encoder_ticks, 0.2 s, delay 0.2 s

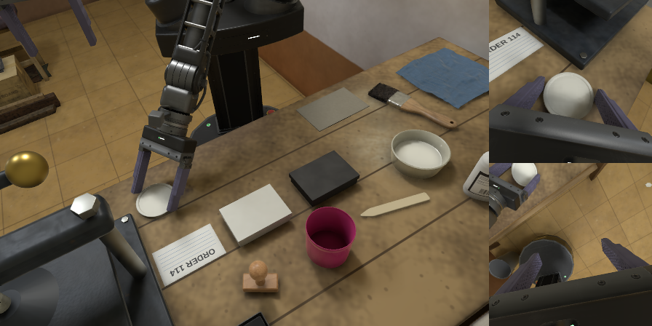R joints -73 10 -92 97 -9 77 -16, 431 -366 280, 0 0 -100, 0 -100 0, 110. L joints -41 73 -14 71 13 3 -18, 657 -252 21, 55 -45 -71, -64 -77 -1, 92. Torso joints 537. Camera 1120 -68 601, -66 3 -75, 16 98 -10
1213,2163,1002,3152,1943,2925,1861,110,1583,2883,1890,2851,2195,2086,1840,92,537

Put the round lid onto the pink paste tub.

1212,2162,1001,3153,1943,2925,1862,110,1577,2876,1886,2853,2196,2092,1843,86,537
